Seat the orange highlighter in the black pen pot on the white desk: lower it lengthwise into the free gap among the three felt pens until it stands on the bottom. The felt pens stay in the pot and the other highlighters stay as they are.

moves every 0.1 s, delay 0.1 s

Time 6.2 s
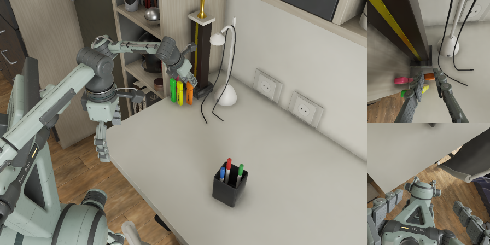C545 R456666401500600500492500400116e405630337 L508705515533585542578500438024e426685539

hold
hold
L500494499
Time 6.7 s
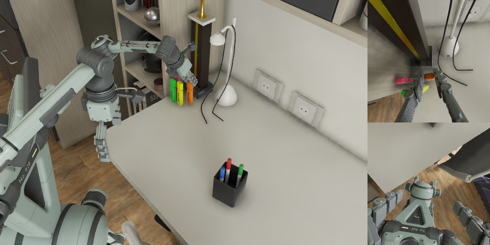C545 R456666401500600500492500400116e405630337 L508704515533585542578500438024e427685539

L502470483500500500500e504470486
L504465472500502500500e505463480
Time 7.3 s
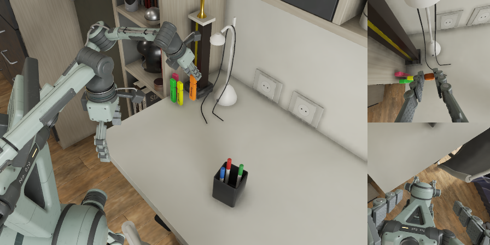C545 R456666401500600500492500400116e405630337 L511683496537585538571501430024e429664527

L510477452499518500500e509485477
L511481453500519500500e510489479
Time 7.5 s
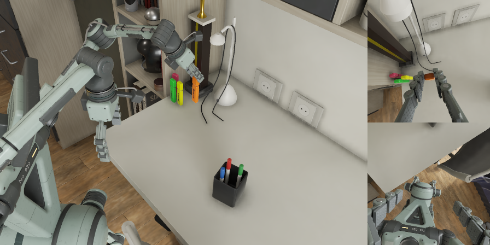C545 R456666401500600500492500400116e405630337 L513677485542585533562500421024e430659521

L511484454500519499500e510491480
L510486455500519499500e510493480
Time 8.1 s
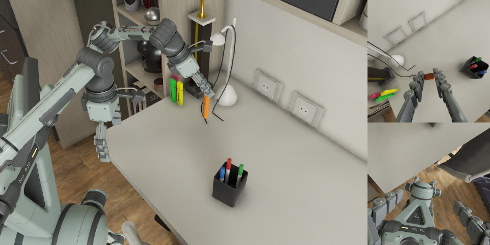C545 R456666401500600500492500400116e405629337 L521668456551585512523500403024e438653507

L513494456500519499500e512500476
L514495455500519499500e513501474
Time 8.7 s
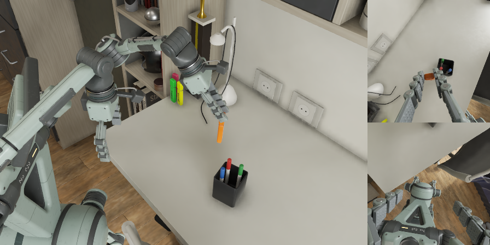C545 R456666401500600500492500400116e405629337 L530665425551585490480500402024e447654488

L514502457500514499500
L512503465500510499500
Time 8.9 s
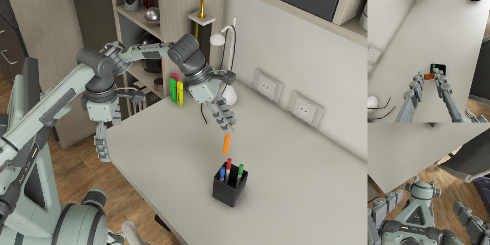C545 R456666401500600500492500400116e405630337 L533666415550585483468500405024e450656479

L509503472500507499500
L507503481499505499500
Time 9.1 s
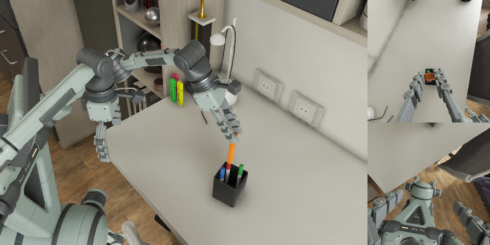C545 R456666401500600500492500400116e405630337 L536666408549585480462500408024e451657471

L504502488500503499500
L502501495
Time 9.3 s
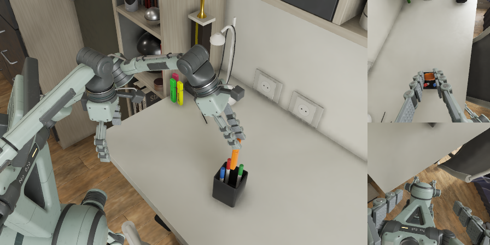C545 R456666401500600500492500400116e405630337 L537667404549585478459500409024e452658467

hold
hold
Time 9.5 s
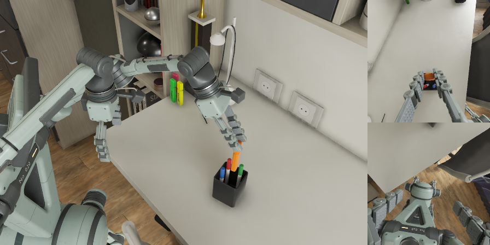C545 R456666401500600500492500400116e405630337 L537667403549585478458501409024e452658465

hold
hold
L500504500
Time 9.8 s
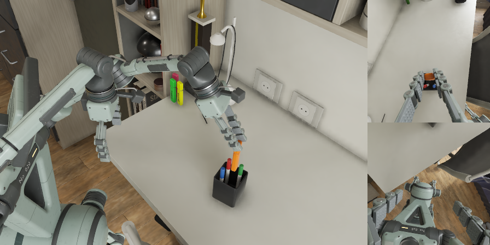C545 R456666401500600500492500400116e405630337 L538667403549585478458501409024e452658465

L499509501499500501500
L499516501e503504514
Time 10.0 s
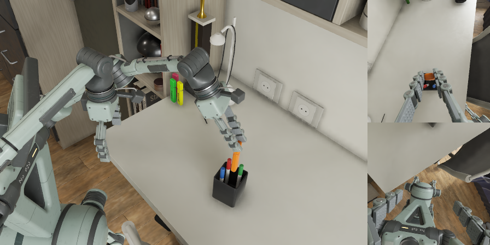C545 R456666401500600500492500400116e405630337 L537668403549585478458501409024e452658466

L500522501e504506517
L500528500e506510518
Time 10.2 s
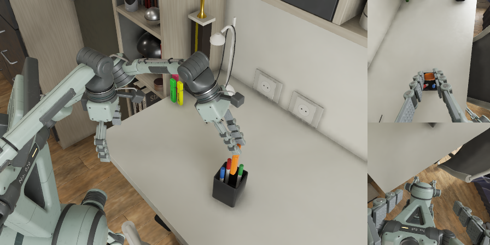C545 R456666401500600500492500400116e405630337 L537672404548585478458500409024e453659469

L500532500e507513518
L500532499e506513515
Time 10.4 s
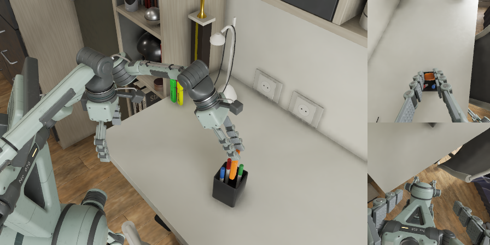C545 R456666401500600500492500400116e405629337 L537679404548585478458500409024e454661473

L500530497e505512511
L500527497
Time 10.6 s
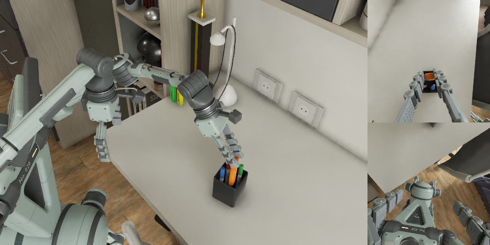C545 R456666401500600500492500400116e405630337 L537686403548585478458500409024e455664476

L500525497
L500523498
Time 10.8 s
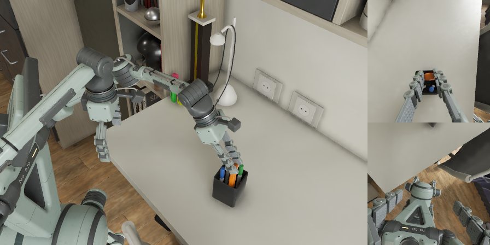C545 R456666401500600500492500400116e405630337 L537692402548585478458500409024e457667478

L500520499
L499517500
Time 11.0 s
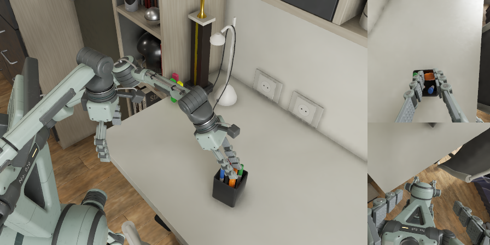C545 R456666401500600500492500400116e405630337 L537697402548585478458500409024e458669480

L500515500
L500512500
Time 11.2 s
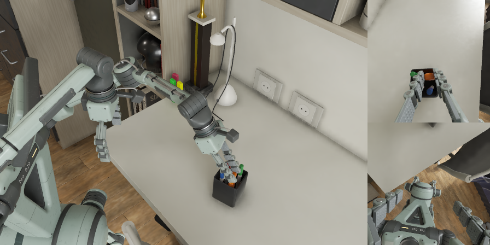C545 R456666401500600500492500400116e405630337 L537700402548585477458500409024e458671481

L500511500
L500508500
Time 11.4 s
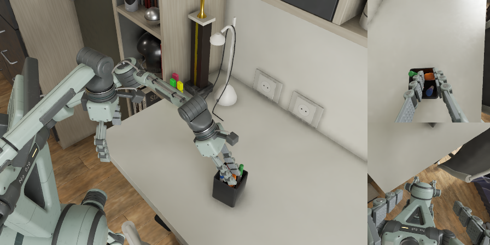C545 R456666401500600500492500400116e405630337 L537703402548585478458500409024e459672482

L500505500
hold
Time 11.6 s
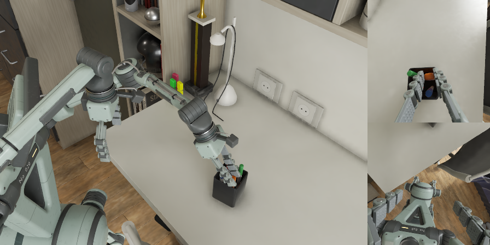C545 R456666401500600500492500400116e405630337 L537705402548585477458499409024e459673482

hold
L500501500500500501510
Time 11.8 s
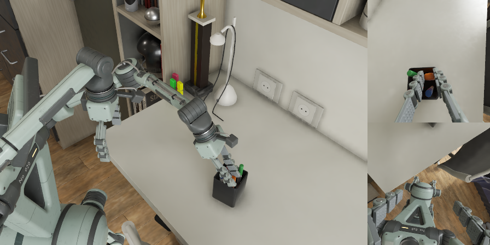C545 R456666401500600500492500400116e405630337 L537705402548585477458500409024e459673483

L500501500500500501506
hold
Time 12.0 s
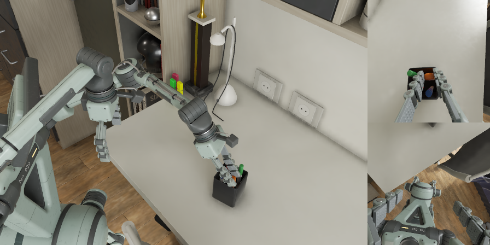C545 R456666401500600500492500400116e405630337 L537705402548585477458499409025e459673483

hold
L500497500
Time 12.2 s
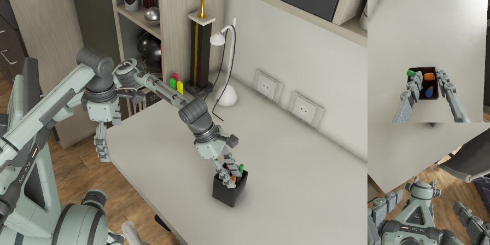C545 R456666401500600500492500400116e405630337 L537705402548585477458499409032e459673482

L500493500e498494498
L500487500e497491497
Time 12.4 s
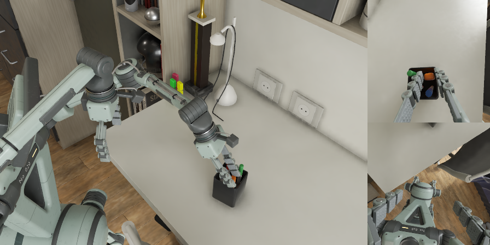C545 R456666401500600500492500400116e405630337 L537704402547585477458499409030e459673482

L499480500
L498475501
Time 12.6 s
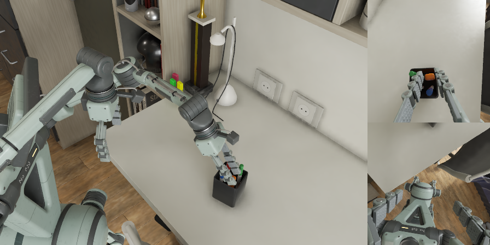C545 R456666401500600500492500400116e405629337 L537701402548585477458499409030e458671482

L497469502
L492464504500500500530
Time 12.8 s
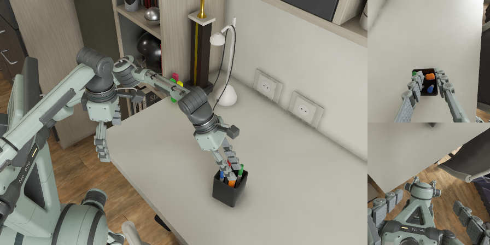C545 R456666401500600500492500400116e405629337 L537695402547585477458499409030e458669480

L485462506
L480467509e488482509
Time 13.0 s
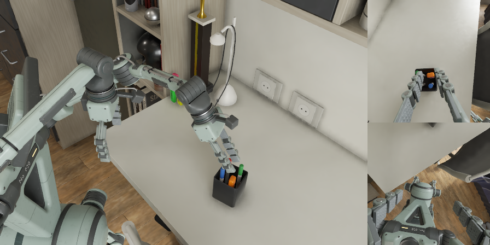C545 R456666401500600500492500400116e405629337 L535687403547585477458499409030e456666479

L477477511
L479488511
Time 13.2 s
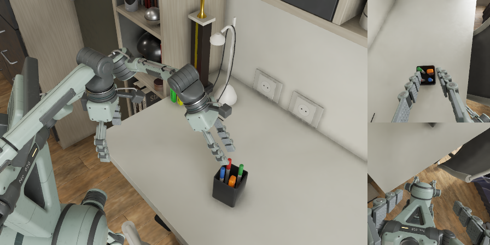C545 R456666401500600500492500400116e405629337 L530680406548585477458499409047e454662481

L484495507500500500500
L491498504
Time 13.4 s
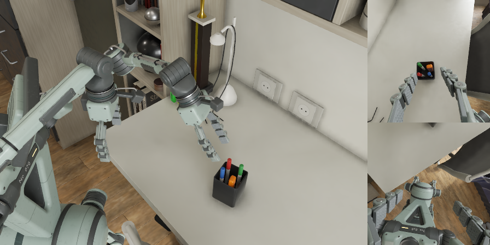C545 R456666401500600500492500400116e405629337 L525678408548585477458499409060e452660485

hold
L500500501
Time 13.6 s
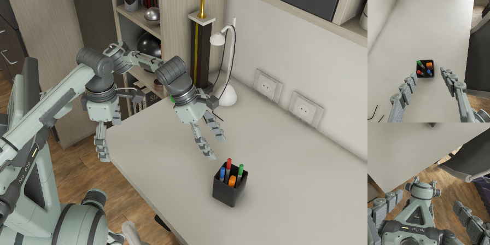C545 R456666401500600500492500400116e405629337 L524677408548585477458499409060e451660487

hold
hold
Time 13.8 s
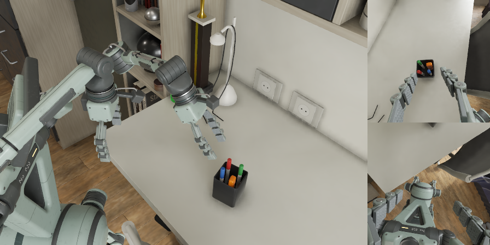C545 R456666401500600500492500400116e405629337 L524677408548585477458499409060e451660487

hold
hold
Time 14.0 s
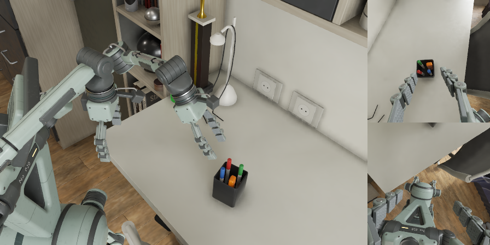C545 R456666401500600500492500400116e405629337 L524677408548585477458499409060e451660487

hold
hold
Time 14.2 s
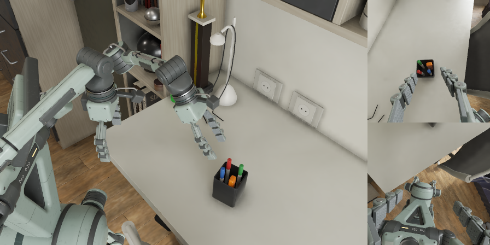C545 R456666401500600500492500400116e405629337 L524677408548585477458499409060e451660487

hold
hold
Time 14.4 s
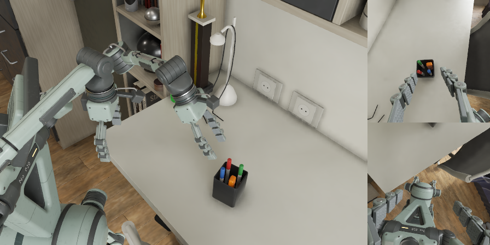C545 R456666401500600500492500400116e405629337 L524677408548585477458499409060e451660487

done
